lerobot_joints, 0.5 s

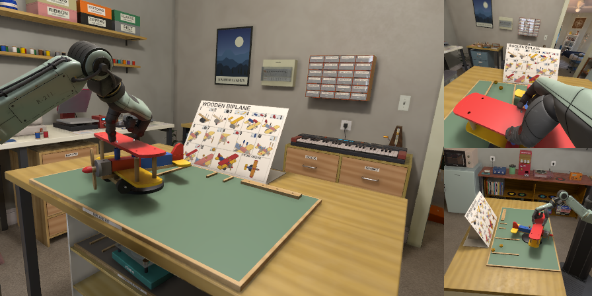R joints 67 -10 133 19 -81 19, 345 -328 175, 46 14 -88, 31 -95 1, 32, tips 20 22 149, 19 91 150, 8 54 76, -14 51 68. Torso joints 755. Base. Camera -495 -254 332, 89 -40 -22, -40 -91 5
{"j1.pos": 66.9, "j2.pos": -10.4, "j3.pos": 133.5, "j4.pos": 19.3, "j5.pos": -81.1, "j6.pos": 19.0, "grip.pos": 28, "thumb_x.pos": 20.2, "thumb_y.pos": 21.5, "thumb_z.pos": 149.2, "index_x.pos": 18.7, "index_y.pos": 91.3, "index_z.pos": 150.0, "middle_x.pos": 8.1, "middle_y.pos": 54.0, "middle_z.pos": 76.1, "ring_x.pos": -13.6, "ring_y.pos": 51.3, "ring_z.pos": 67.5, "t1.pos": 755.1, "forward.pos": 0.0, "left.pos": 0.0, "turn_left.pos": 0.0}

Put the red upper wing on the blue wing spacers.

{"j1.pos": 67.0, "j2.pos": -11.0, "j3.pos": 132.4, "j4.pos": 19.4, "j5.pos": -79.5, "j6.pos": 18.3, "grip.pos": 15, "thumb_x.pos": 22.8, "thumb_y.pos": 59.6, "thumb_z.pos": 138.0, "index_x.pos": 24.7, "index_y.pos": 53.0, "index_z.pos": 138.1, "middle_x.pos": 8.1, "middle_y.pos": 53.5, "middle_z.pos": 76.8, "ring_x.pos": -13.6, "ring_y.pos": 50.5, "ring_z.pos": 68.0, "t1.pos": 755.2, "forward.pos": -0.2, "left.pos": 0.0, "turn_left.pos": 0.0}
